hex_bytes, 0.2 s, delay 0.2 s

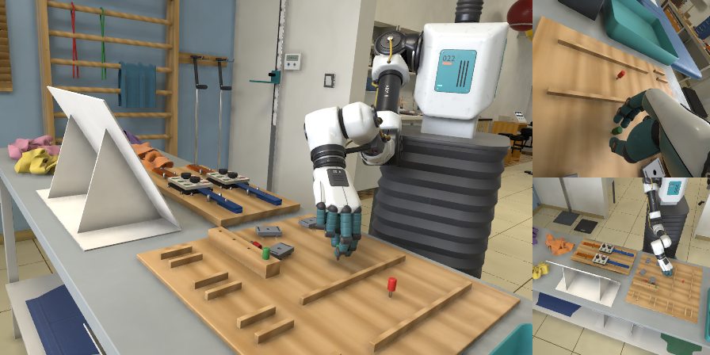R 151 277 652, 0 100 0, 16 0 -99, 22, tips 15 28 124, 23 65 125, 6 65 125, -10 40 66, -22 39 59. Base. Camera 315, 2 24 97, 100 -7 0

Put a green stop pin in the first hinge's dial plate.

800800800800800800DDE7FF8218008007E68008007E5800800800800800800800800800800
